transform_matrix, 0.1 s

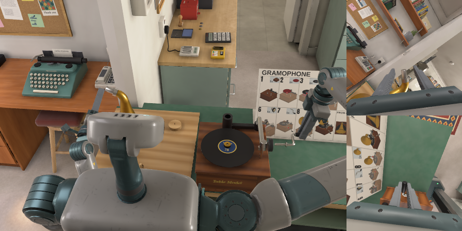R 558 -510 1019, -1 17 -99, -100 -2 0, 17. L 649 295 1090, 98 -1 20, -19 -42 89, 64. Base. Camera -389 -190 1940, 74 13 -66, 12 -99 -6
right matrix: 0.024 -1.000 -0.008 0.558 -0.985 -0.025 0.172 -0.510 -0.172 0.004 -0.985 1.019; gripper: 0.017
left matrix: -0.072 -0.190 0.979 0.649 0.909 -0.417 -0.014 0.295 0.411 0.889 0.203 1.090; gripper: 0.064
base: 0.000 0.000 0.000

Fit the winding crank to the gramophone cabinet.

right matrix: 0.007 -1.000 -0.007 0.558 -0.984 -0.008 0.175 -0.503 -0.175 0.006 -0.984 0.959; gripper: 0.000
left matrix: -0.073 -0.190 0.979 0.649 0.910 -0.415 -0.013 0.295 0.409 0.890 0.203 1.090
